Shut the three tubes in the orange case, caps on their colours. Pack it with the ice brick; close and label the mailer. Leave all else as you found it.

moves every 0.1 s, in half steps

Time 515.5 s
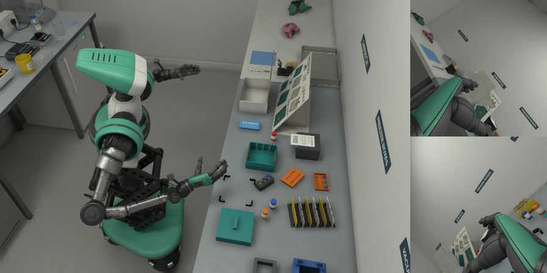C545 R492790498542487590586475456096t515488623i521606624m504606625r487607622l472604602e371800444 L464787661563484424426516435096t515512623i521394624m504394625r487393622l472396602e352814629

hold
R500496500 L500496500
R500486500e501486496 L498486500e513504488
R498474500e501472494 L498474500e520502482
R498462500e502458492 L498464500500500498500e522492482
R498458500e502454492 L498458500e517482487
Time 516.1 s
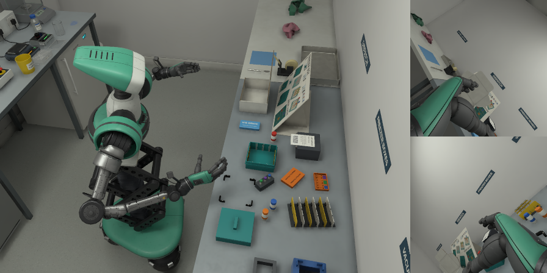C545 R492785498542487590586475456096t515488623i521606624m504606625r487607622l472604602e371796442 L463782661563483424426516435096t515512623i521394624m504394625r487393622l472396602e355814626

R500448502500500498500e504452493 L500448500e516476491
R500444500e501452494 L500444500e513470495
R500450500e501452496 L500450500e511466496
R500456500e501452496 L500456500e508464493
R500456500e501452496 L500456500e509464496
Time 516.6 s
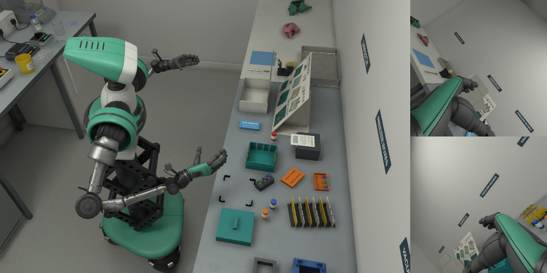C545 R491772498542486590586474456096t515488623i521606624m504606625r487607622l472604602e372784441 L463769661563483424426516435096t515512623i521394624m504394625r487393622l472396602e358806625

R500456500e501454496 L500456500e507464495
R500458500e501454496 L500456500e507464497
R500460500e500456498 L500460500e507464497
R500460500e500456498 L500460500e507462495
R500458500e500454498 L502458500e507460495
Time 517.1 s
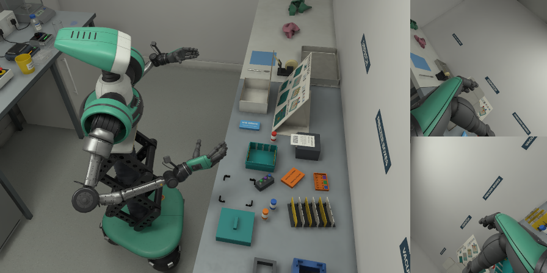C545 R491762498542486590586474456096t515488623i521606624m504606625r487607622l472604602e372772440 L463758661563483424426516435096t515512623i521394624m504394625r487393622l472396602e360797624

R500452500e501450496 L502452500e507458497
R502452500e501450496 L500452500e507458497
R502456500500500502500e500452498 L500456500e505458495
R500456500e500452498 L500456500e507458495
R500458500e500452498 L500458500e508460493
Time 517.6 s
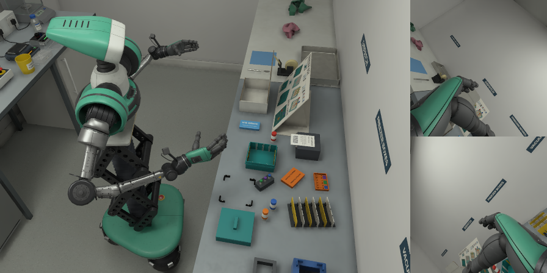C545 R492750498542486590586475456096t515488623i521606624m504606625r487607622l472604602e372760439 L463746661563483424426516435096t515512623i521394624m504394625r487393622l472396602e361786623

R500458500e500452498 L500458500e508460493
R502460500e502452498 L500458500e508460493
R500458500e503452497 L502458500500500502500e508458493
R500462500e502452498 L502462500e510460492
R500470500e502456498 L500470500e510462490
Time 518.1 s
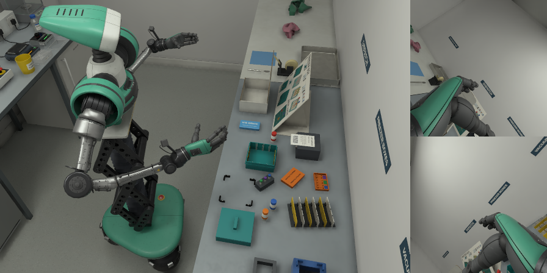C545 R492739498542486590586475456096t515488623i521606624m504606625r487607622l472604602e373748439 L464736661563484424426515435096t515512623i521394624m504394625r487393622l472396602e364776621

R500482500e502468498 L500482500e510476490
Le508492493
hold
hold
hold
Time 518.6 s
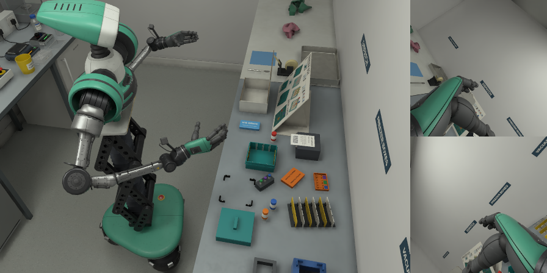C545 R492737498542487590586475456096t515488623i521606624m504606625r487607622l472604602e373744439 L464734661563484424426515435096t515512623i521394624m504394625r487393622l472396602e365773620

R500496500
hold
B501500498
B503500492
B505500483
B508500474
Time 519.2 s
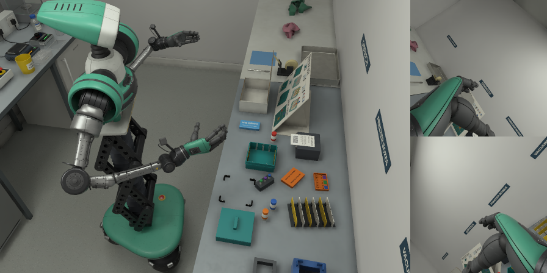C545 R491737496544486589585475454096t515488623i521606624m504606625r487607622l472604602e372744439 L467734659562484423424515436096t515512623i521394624m504394625r487393622l472396602e367773620

B511500466
B514500458
B516500450
B518500443
B521499437
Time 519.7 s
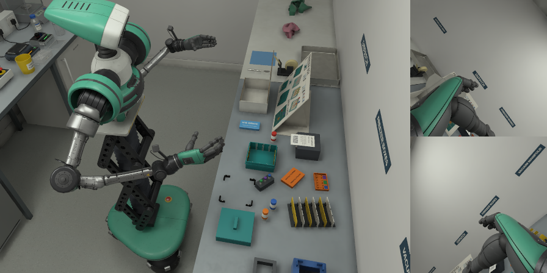C545 R489737482555486582578475443096t515488623i521606624m504606625r487607622l472604602e361744442 L486734647551484415417515447096t515512623i521394624m504394625r487393622l472396602e385773622

B523499431
B524499425
B525499420
L500498500 B527499417
B528499414
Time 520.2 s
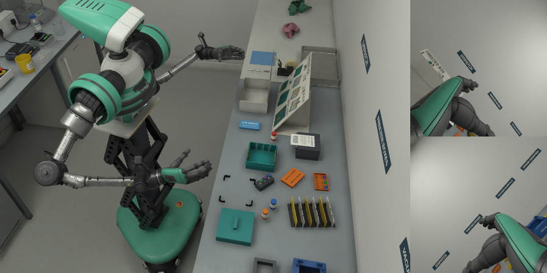C545 R477737454576487563559475423096t515488623i521606624m504606625r487607622l472604602e345744450 L522734613525484404405515473096t515512623i521394624m504394625r487393622l472396602e415773618

B528498412
B528498411
B529498411
B529499412
B528499413
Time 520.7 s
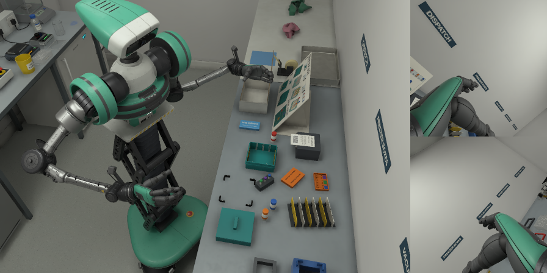C545 R456737428592487536532475409096t515488623i521606624m504606625r487607622l472604602e329744465 L547734566494484402401515503096t515512623i521394624m504394625r487393622l472396602e447773603

B527499415
B526498418
B525499423
B523499428
B521499434
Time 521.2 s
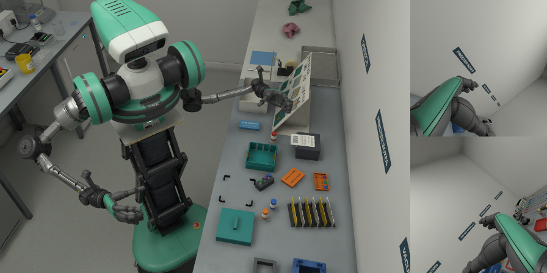C545 R431737411599487509506475403096t515488623i521606624m504606625r487607622l472604602e319744483 L557734518467484407406515531096t515512623i521394624m504394625r487393622l472396602e471773582

B519499440
B517500447
B515500454
B513500462
B510500470
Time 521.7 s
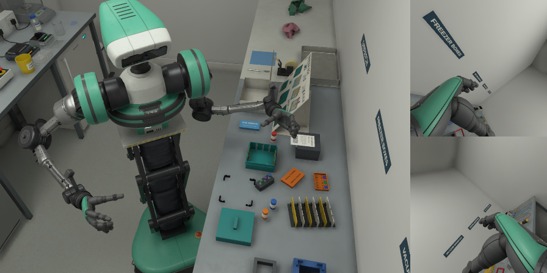C545 R413737404599487491488475404096t515488623i521606624m504606625r487607622l472604602e316744495 L556734487451484415413515547096t515512623i521394624m504394625r487393622l472396602e483773565

B507500478
B504500487
hold
hold
hold
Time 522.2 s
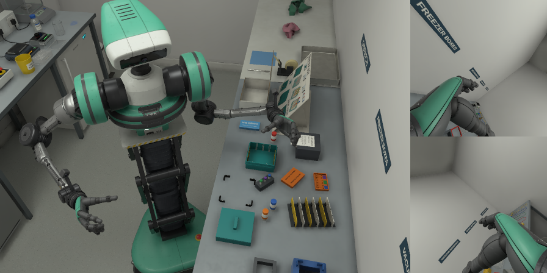C545 R408737403598486487484475405096t515488623i521606624m504606625r487607622l472604602e315744498 L555734480447484417415515551096t515512623i521394624m504394625r487393622l472396602e486773561

hold
hold
L527534510515494497500t500499500i500501500m500502500r500502500l500501501
L550570523528488494500t500493501i500507501m500507500r500507500l500505503
L565590532534486493500i500507501m500501500
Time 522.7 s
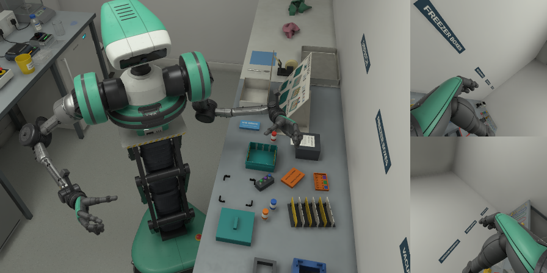C545 R408737403598486487484475405096t515488623i521606624m504606625r487607622l472604602e315744498 L560740481450493414414513549096t515510624i521397625m504396625r488396622l472397603e487772563

L565588530534486493500t500485503i500508502m500506500r500508500l500506503
L566588528536484493500t500497500i500502500m500502500r500502500l500501500
L566588526537484491500t500498500i500503500m500505500r500504500l500503501
L564588526536484493500t500499500i500500499m500501500r500502500
L564588526536484493500t500479501i500510501m500507500l500501501
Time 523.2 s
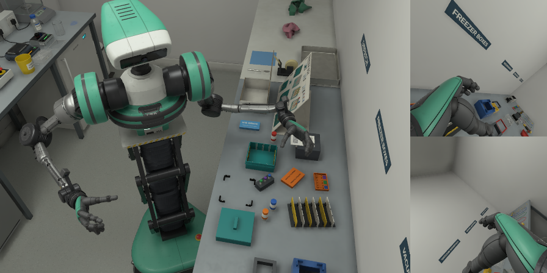C545 R408737403598486487484475405096t515488623i521606624m504606625r487607622l472604602e315744498 L577764489462522410409505540083t515501625i521404626m504402625r488404622l472403606e495769569

L564590526536484493500t500501500i500501500m500502500
L564588526537484491500t500496500i500504500m500502500
L564588526537484491500t500512498i500495499
L564588526537484491500
L564590524536484493500t500506499
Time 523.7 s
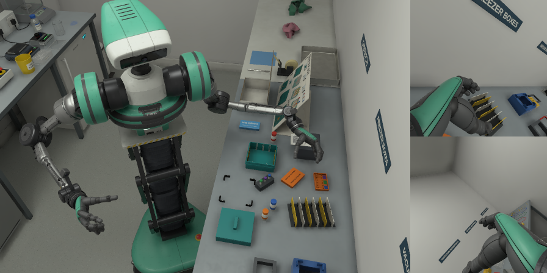C545 R408737403598487487484475405096t515488623i521606624m504606625r487607622l472604602e315744498 L593788496475551418404500529079t515499625i521406625m504405625r488404622l472403606e503766570

L562590524536484493500
L562588524537484491500
L564590524537484491500
L565590522537484491500
L559584521534486493500
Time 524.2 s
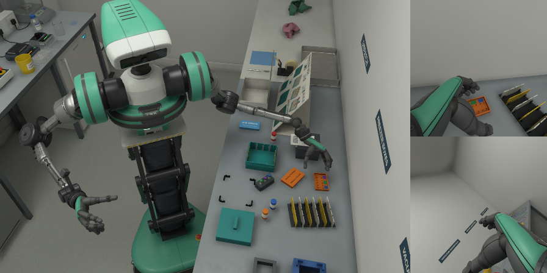C545 R408737403598487487484475405096t515488623i521606624m504606625r487607622l472604602e315744498 L610812503489576436401499516082t515502624i521405625m504405625r488404622l472403606e513764566

L538554512524490495500
hold
hold
hold
hold
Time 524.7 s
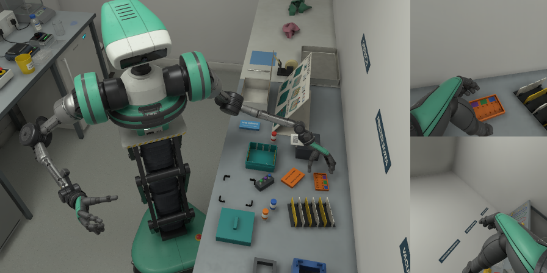C545 R408737403598486487484475405096t515488623i521606624m504606625r487607622l472604602e315744498 L615820505493582443401500512082t515502624i521405625m504405625r488404622l472403606e517763563

L500500500
hold
Lt500501500i499498500m500506499r500502500
Lt500505500i497495500m500527492r500518498l501508503
Lt500508499i496492499m501546470r501546481l504534502
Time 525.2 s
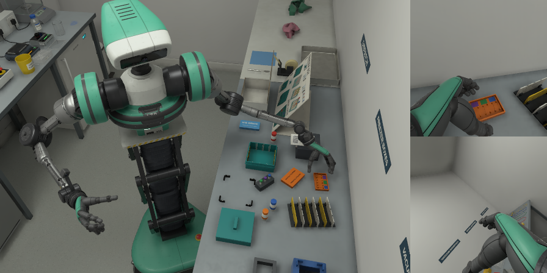C545 R408737403598487487484475405096t515488623i521606624m504606625r487607622l472604602e315744498 L615820505494582443401500512080t515503624i520402625m504414624r488409621l472405607e517763563

Lt500509499i495492499m502542455r502552456l507556481
Lm502523460r502534450l505548456
Lr501511468l502522455
Lm500501492l500501472
Lr501500498l501499492
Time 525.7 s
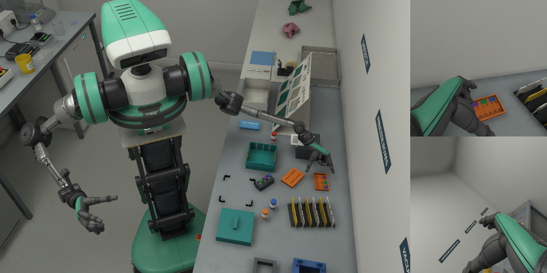C545 R408737403598486487484475405096t515488623i521606624m504606625r487607622l472604602e315744498 L615820505494582443401500512071t515512623i515396624m506456575r490460570l478462563e517763563

Lr501500498l501500498
Ll501500498
Lr500500498
Lr500500498
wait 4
L507516485500502500500t500494501i500502500
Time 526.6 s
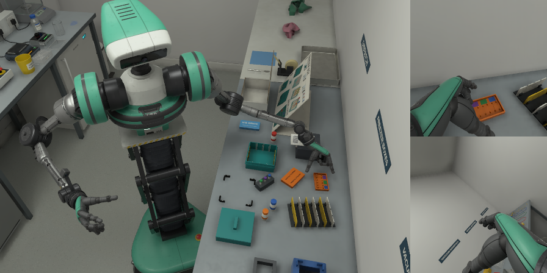C545 R408737403598486487484475405096t515488623i521606624m504606625r487607622l472604602e315744498 L615820505494582443401500512071t515512623i515396624m506456574r491460567l479461560e517763563

L514532474t500491501i500507501
L514542474500502500500t500492501i500511501
L508542483500502500500t500494500i500502499
L502538492t500495500i500498499
L499532496t500499500i500499499
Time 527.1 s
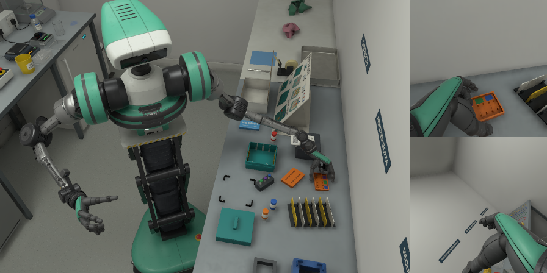C545 R408737403598487487484475405096t515488623i521606624m504606625r487607622l472604602e315744498 L617830500492582443401500514056t515500624i515403625m506456574r491460567l479461560e521763555

L498520498t500492501i500508501m500500499r500499498l500500499
Lt500499500i500502500m501500500r500499499l500499500
Lt499495500i500502500
Lt499501500i500498500m500500501l500500501
L500502500
Lt499495500i500503500
Lt499496500i500503500
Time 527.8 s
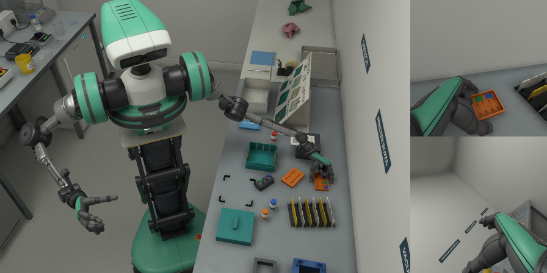C545 R408737403598486487484475405096t515488623i521606624m504606625r487607622l472604602e315744498 L617831500492582443401500514050t517497625i515409626m506456575r491459566l479461560e522764554

hold
Lt499496500i500503500
L500502500
hold
Lt498496500i500503500
Lt498496500
Lt498496500i500503500
Lt498496500i499503500
Li499503500
Li500503500
Lt499496500i500503500
Li500503500
Li500504500
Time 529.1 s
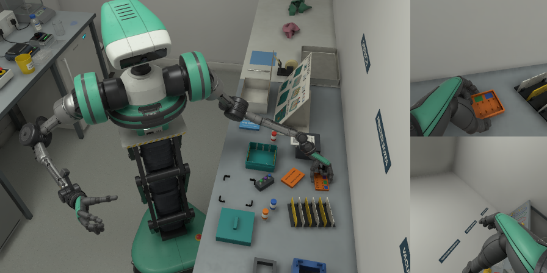C545 R408737403598486487484475405096t515488623i521606624m504606625r487607622l472604602e315744498 L617831500492582443401500514039t516490625i515416626m506456575r491459566l479461560e522764554

Lt499496500
Lt499498500i500502500
Lt499492499i500507499m500500498r499500498l500500498
Lt499486499i501512499m500500497r499500497
Lt499485499i501513499m500500497l501500497
Lt499484498i501515498m500500497r500500497
Lm500500497r500500497l501499497
L500488500500496500500m500500497
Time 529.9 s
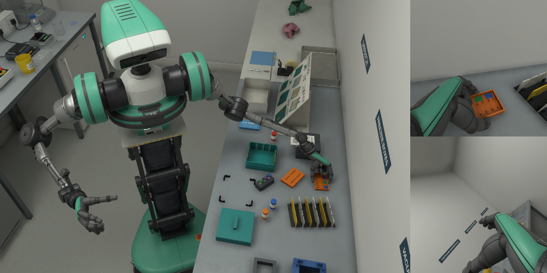C545 R408737403598486487484475405096t515488623i521606624m504606625r487607622l472604602e315744498 L617831500492582443401500514036t517488624i515418625m506456570r490460562l479461556e522764554

L498460498500488500500m500500497r500500497l500500498
L497448493500476500500m500500497l500500498
L494462489500460502500m500500497r500499497l500500498
L493482486500448502500
L493494484498442500500t501484499m500500497r500499498l500499498
